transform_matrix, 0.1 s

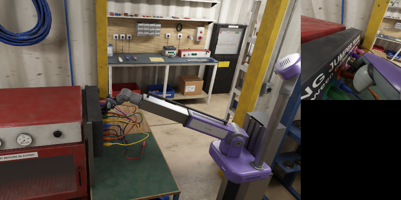R 867 -305 391, 48 4 -87, 9 -100 0, 14, tips 14 31 122, 23 61 123, 6 60 123, -8 29 64, -17 31 56. Base. Camera 976 1013 1157, -27 -85 -45, -96 27 8
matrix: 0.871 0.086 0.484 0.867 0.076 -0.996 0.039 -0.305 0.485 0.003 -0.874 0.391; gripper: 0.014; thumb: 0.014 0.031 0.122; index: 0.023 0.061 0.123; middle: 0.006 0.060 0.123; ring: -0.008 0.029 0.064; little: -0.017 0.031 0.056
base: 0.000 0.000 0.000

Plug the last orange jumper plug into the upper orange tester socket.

matrix: 0.870 0.094 0.484 0.869 0.083 -0.996 0.044 -0.303 0.486 0.001 -0.874 0.390; gripper: 0.000; thumb: 0.022 0.075 0.093; index: 0.020 0.035 0.113; middle: 0.004 0.036 0.110; ring: -0.008 0.029 0.063; little: -0.017 0.031 0.057
